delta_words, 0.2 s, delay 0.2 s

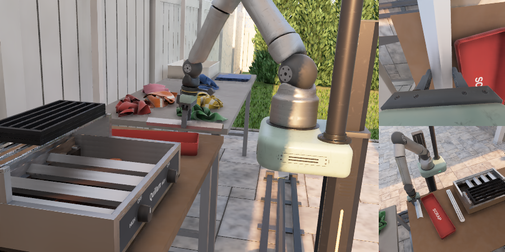R -2 394 1530, -9 100 2, -23 0 -97, 50. Camera 441, 1 26 97, 100 -3 0

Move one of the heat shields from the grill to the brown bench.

R right 7 down 40 away 71 tipaway 0 close 10
